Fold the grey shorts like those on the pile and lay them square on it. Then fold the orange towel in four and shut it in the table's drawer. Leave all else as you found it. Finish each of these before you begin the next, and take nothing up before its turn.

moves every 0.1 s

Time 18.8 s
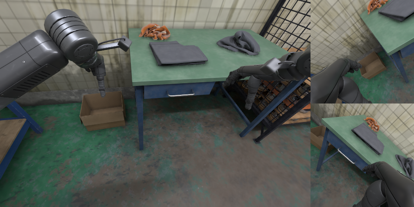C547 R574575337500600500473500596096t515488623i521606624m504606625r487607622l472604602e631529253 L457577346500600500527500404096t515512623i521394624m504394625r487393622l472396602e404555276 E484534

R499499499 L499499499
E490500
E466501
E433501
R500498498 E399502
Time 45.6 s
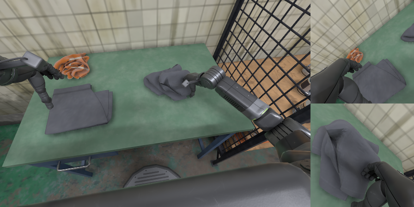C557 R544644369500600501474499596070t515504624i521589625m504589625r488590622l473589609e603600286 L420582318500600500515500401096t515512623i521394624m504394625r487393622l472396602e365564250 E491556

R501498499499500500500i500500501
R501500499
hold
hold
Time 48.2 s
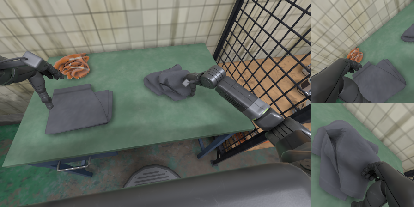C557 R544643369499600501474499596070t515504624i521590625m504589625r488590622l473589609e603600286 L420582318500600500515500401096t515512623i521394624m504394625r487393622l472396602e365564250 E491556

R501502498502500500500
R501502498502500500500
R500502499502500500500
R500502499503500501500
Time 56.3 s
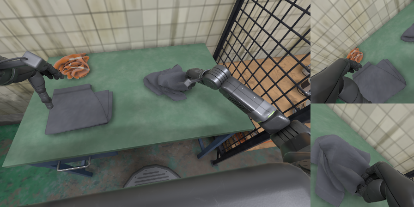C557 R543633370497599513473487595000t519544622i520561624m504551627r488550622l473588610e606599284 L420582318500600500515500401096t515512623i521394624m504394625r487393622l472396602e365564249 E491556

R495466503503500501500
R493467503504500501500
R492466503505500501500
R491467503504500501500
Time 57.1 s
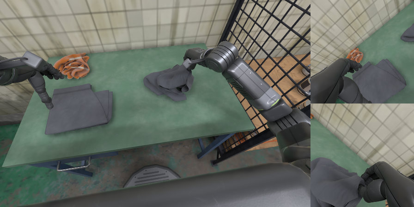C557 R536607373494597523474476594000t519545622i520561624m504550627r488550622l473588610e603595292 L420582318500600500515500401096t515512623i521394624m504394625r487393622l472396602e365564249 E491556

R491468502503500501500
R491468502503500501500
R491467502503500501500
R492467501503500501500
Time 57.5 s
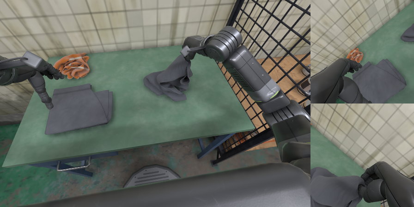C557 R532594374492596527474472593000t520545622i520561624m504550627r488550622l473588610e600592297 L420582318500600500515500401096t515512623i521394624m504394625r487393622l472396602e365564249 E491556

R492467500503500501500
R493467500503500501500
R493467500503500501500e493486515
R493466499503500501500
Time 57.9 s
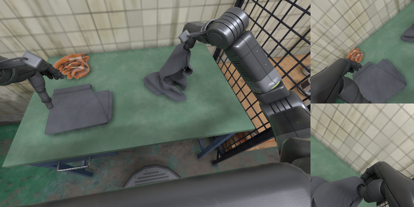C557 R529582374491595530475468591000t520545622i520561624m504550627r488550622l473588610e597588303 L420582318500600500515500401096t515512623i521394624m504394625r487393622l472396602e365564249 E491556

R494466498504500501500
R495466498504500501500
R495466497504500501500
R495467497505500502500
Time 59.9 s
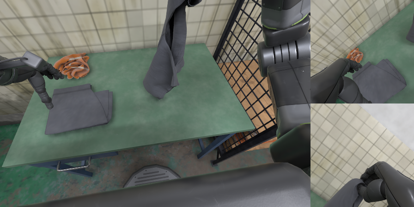C557 R520514371484581557478441578000t520545621i520561625m504550627r488550622l473588610e579554323 L420582318500600500515500401096t515512623i521394624m504394625r487393622l472396602e365564249 E491556

R498466496504500501500
R498467496504500502500e494478502
R499473497504500502500
R500481497503500501500
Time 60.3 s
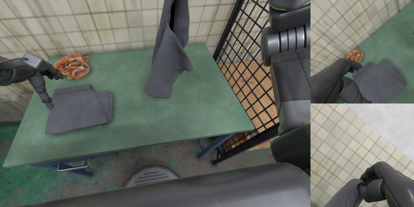C557 R519502371483577561479437575000t520545621i520561625m504550627r488550622l473588610e576546324 L420582318500600500515500401096t515512623i521394624m504394625r487393622l472396602e365564249 E491556

R501489498
R501495498
hold
hold
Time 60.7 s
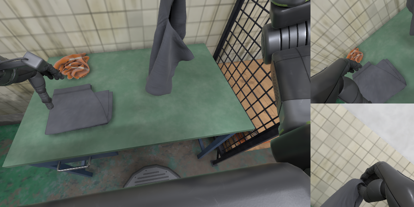C557 R518501370483577562479436574000t520545621i520561625m504550627r488550622l473588610e576544324 L420582318500600500515500401096t515512623i521394624m504394625r487393622l472396602e365564249 E491556

hold
hold
hold
R503498497
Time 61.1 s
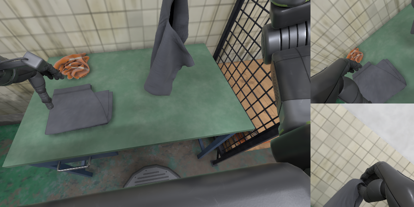C557 R518501370483577562479436574000t520545621i520561625m504550627r488550622l473588610e576544324 L420582318500600500515500401096t515512623i521394624m504394625r487393622l472396602e365564249 E491556

hold
hold
hold
hold
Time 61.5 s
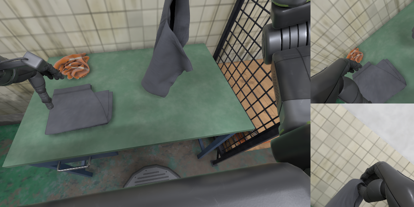C557 R519501370483577562479436574000t520545621i520561625m504550627r488550622l473588610e576544324 L420582318500600500515500401096t515512623i521394624m504394625r487393622l472396602e365564249 E491556

E500493
E500471
E500443
E500421
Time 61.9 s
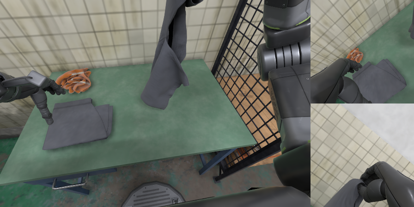C549 R519503368483577562479436574000t520545621i520561625m504550627r488550622l473588610e576547322 L420584316500600500515500401096t515512623i521394624m504394625r487393622l472396602e365566247 E491548

E500421
E500443
hold
hold
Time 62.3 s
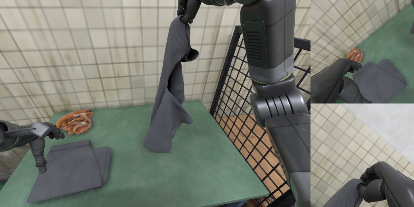C536 R519508365483577562480436574000t520545621i520561625m504550627r488550622l473588610e576551319 L420589313500600500515500401096t515512623i521394624m504394625r487393622l472396602e365571245 E491535

hold
hold
hold
hold
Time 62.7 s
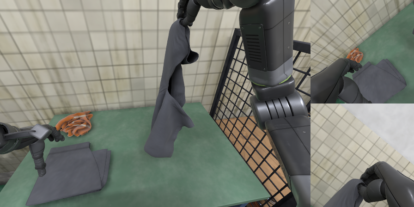C535 R519508365483577562480436574000t520545621i520561625m504550627r488550622l473588610e576552319 L420589313500600500515500401096t515512623i521394624m504394625r487393622l472396602e365571245 E491534

hold
hold
hold
hold
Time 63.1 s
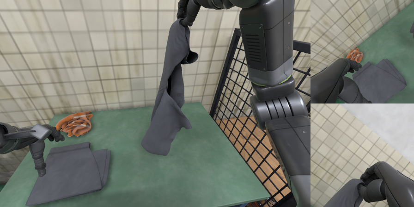C535 R519508365483577562480436574000t520545621i520561625m504550627r488550622l473588610e576552319 L420589313500600500515500401096t515512623i521394624m504394625r487393622l472396602e365571245 E491534

hold
hold
hold
hold
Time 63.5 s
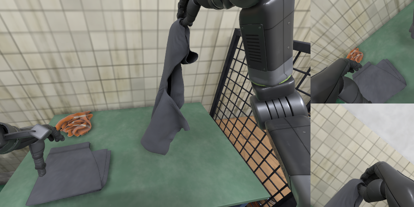C535 R519508365483577562480436574000t520545621i520561625m504550627r488550622l473588610e576552319 L420589313500600500515500401096t515512623i521394624m504394625r487393622l472396602e365571245 E491534

hold
hold
hold
hold
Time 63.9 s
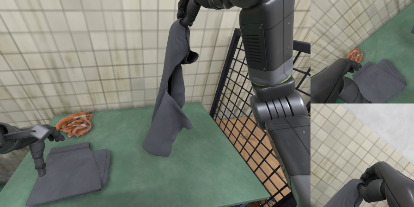C535 R519508365483577562480436574000t520545621i520561625m504550627r488550622l473588610e576552319 L420589313500600500515500401096t515512623i521394624m504394625r487393622l472396602e365571245 E491534

hold
hold
hold
hold
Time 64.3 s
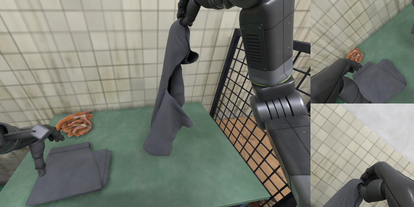C535 R519508365483577562480436574000t520545621i520561625m504550627r488550622l473588610e576552319 L420589313500600500515500401096t515512623i521394624m504394625r487393622l472396602e365571245 E491534

hold
hold
hold
hold
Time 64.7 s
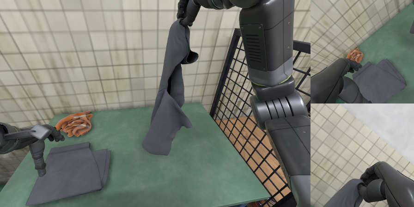C535 R519508365483577562480436574000t520545621i520561625m504550627r488550622l473588610e576552319 L420589313500600500515500401096t515512623i521394624m504394625r487393622l472396602e365571245 E491534

hold
hold
hold
hold
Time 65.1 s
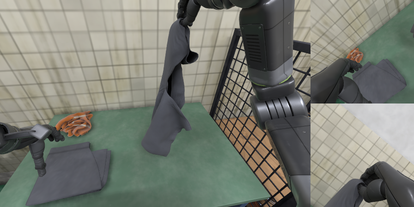C535 R519508365483577562480436574000t520545621i520561625m504550627r488550622l473588610e576552319 L420589313500600500515500401096t515512623i521394624m504394625r487393622l472396602e365571245 E491534

hold
hold
R501498498500498500500
R501498497500495501500
R502498496500491501500
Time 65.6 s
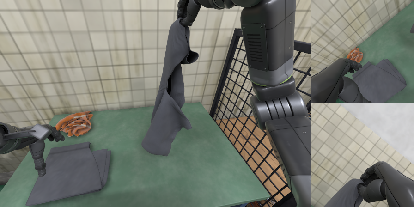C535 R519508365481577561477436574000t520545621i520561625m504550627r488550622l473588610e577552319 L420589313500600500515500401096t515512623i521394624m504394625r487393622l472396602e365571245 E491534

R502498495501488500500
R502498494501487500500
R501498494500486501500
R501499495500486501500
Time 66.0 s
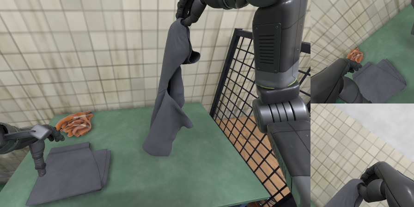C535 R519508363472577558467436569000t520546621i520561625m504549627r488550622l473588610e579555318 L420589313500600500515500401096t515512623i521394624m504394625r487393622l472396602e365571245 E491534

R501498495500487500500
R501498495500487500500
R501498495500487501500
R501498495500486501500t500527484
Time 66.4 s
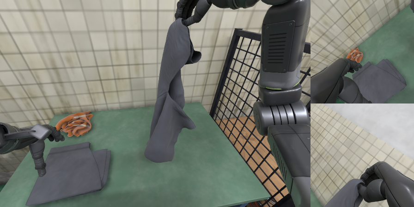C535 R518508362462577551454436562000t520546621i520561625m504549626r488550622l473588610e580558318 L420589313500600500515500401096t515512623i521394624m504394625r487393622l472396602e365571245 E491534

R501498495500487500500
R500498495500487500500
R500499495500487500500
R501498495500486501500
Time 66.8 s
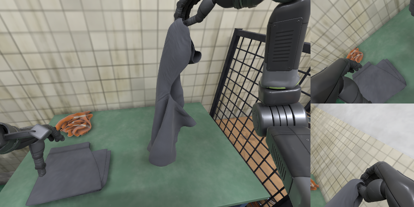C535 R518508360452577542442436551000t521546621i520561625m504548626r488550622l473588610e580559318 L420589313500600500515500401096t515512623i521394624m504394625r487393622l472396602e365571245 E491534

R501498495500486501500
R501498495500487500500
R500498495500487500500
R500498495500487500500
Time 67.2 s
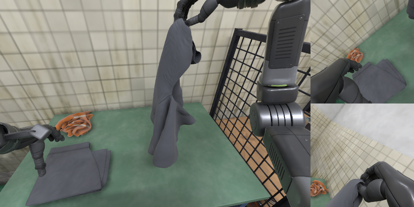C535 R517508358445577532434436539000t521546621i520561625m504548626r488550622l473588610e578559318 L420589313500600500515500401096t515512623i521394624m504394625r487393622l472396602e365571245 E491534

R500498495500487500500
R500498495500486500500
R501497495500486501500
R501498496500486501500
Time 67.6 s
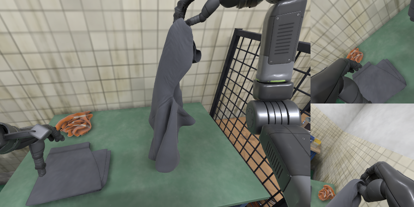C535 R517508356439577521428436525000t521546621i520562625m505546625r488550622l473588610e576558319 L420589313500600500515500401096t515512623i521394624m504394625r487393622l472396602e365571245 E491534

R500498496500487500500
R500499495500487500500
R500498495500487500500
R500498495500487500500
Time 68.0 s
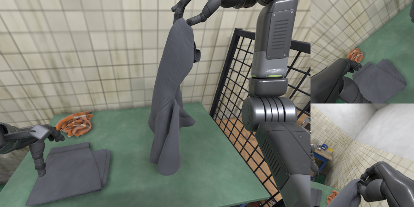C535 R516508354436577510424436511000t521547621i519562625m505545624r488550622l473588610e573556320 L420589313500600500515500401096t515512623i521394624m504394625r487393622l472396602e365571245 E491534

R500498496499487500500
R500498496499487500500
R499498496500487500500
R499498496500487500500r500499500
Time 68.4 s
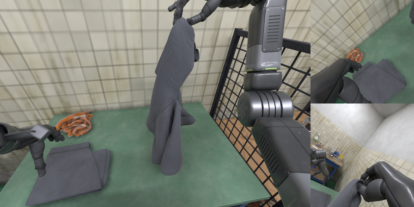C535 R516507353436577497423436497000t521547621i519562625m505544624r488550622l473588610e569552321 L420589313500600500515500401096t515512623i521394624m504394625r487393622l472396602e365571245 E491534

R499498495500487500500
R500498495500487500500e496487500
R500498495500487500500e497485499
R500498496500487500500e496485498
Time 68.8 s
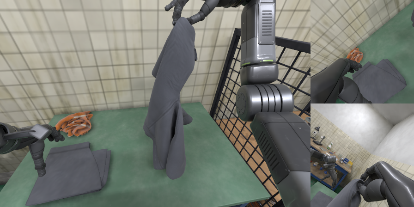C535 R515507351437577487425436485000t522547621i519562625m505543623r488549622l473588610e567547321 L420589313500600500515500401096t515512623i521394624m504394625r487393622l472396602e365571245 E491534

R499498495500486500500e494483498
R499499496500486500500e494482497
R499499496500487500500
R499498495500487500500
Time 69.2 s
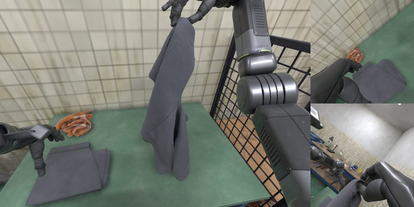C535 R515507349441577474430436469000t522547621i519562625m505543623r488549622l473588610e564540320 L420589313500600500515500401096t515512623i521394624m504394625r487393622l472396602e365571245 E491534

R499498495500487500500e496476494
R499498495500489500500e504474493
R502498498500494500500e507478492
R503498498500497501500m500494497
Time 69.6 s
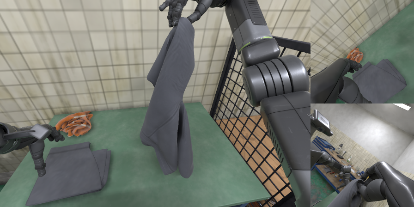C535 R514507348446577466435436459000t522547621i519562625m505542623r488549622l473588610e564531318 L420589313500600500515500401096t515512623i521394624m504394625r487393622l472396602e365571245 E491534

hold
R501499499
hold
hold
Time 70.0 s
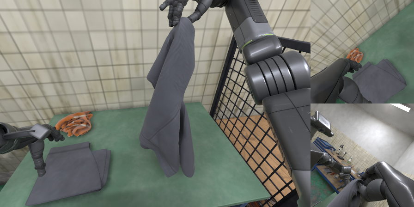C535 R514507348446576465436435458000t523547621i520562625m506543623r488549622l473588610e564530317 L420589313500600500515500401096t515512623i521394624m504394625r487393622l472396602e365571245 E491534

hold
hold
hold
hold
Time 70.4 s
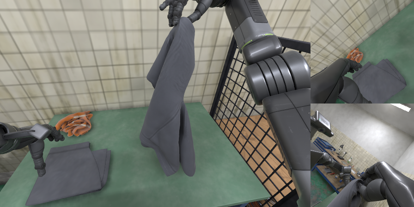C535 R514507348446576465436436458000t523547621i520562625m506543623r488549622l473588610e564530317 L420589313500600500515500401096t515512623i521394624m504394625r487393622l472396602e365571245 E491534

hold
hold
hold
hold
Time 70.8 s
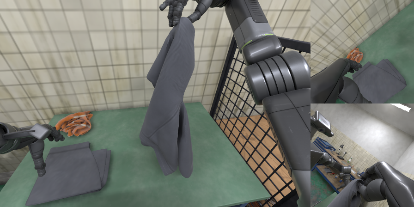C535 R514507348446576465436436458000t523547621i520562625m506543623r488549622l473588610e564530317 L420589313500600500515500401096t515512623i521394624m504394625r487393622l472396602e365571245 E491534

hold
hold
hold
hold
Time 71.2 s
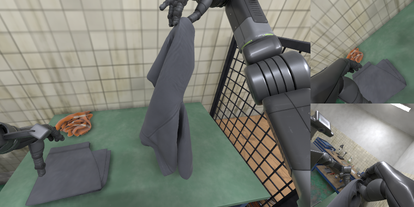C535 R514507348446576465436436458000t523547621i520562625m506543623r488549622l473588610e564530317 L420589313500600500515500401096t515512623i521394624m504394625r487393622l472396602e365571245 E491534

hold
hold
hold
hold
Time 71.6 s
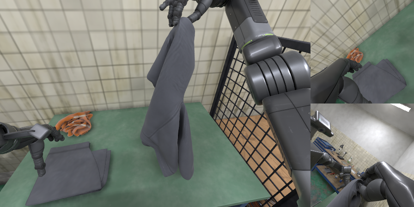C535 R514507348446576465436436458000t523547621i520562625m506543623r488549622l473588610e564530317 L420589313500600500515500401096t515512623i521394624m504394625r487393622l472396602e365571245 E491534

hold
hold
hold
hold
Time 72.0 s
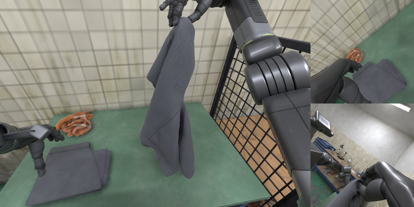C535 R514507348446576465436436458000t523547621i520562625m506543623r488549622l473588610e564530317 L420589313500600500515500401096t515512623i521394624m504394625r487393622l472396602e365571245 E491534

hold
hold
hold
hold
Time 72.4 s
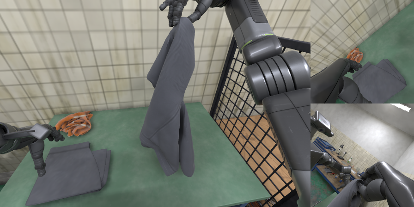C535 R514507348446576465436436458000t523547621i520562625m506543623r488549622l473588610e564530317 L420589313500600500515500401096t515512623i521394624m504394625r487393622l472396602e365571245 E491534

hold
hold
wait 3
L505501500501500497500t500497501i500503501m500504500r500504500l500503502
L509504502501500494500t500491501i500509501m500509500r500510500l500507504
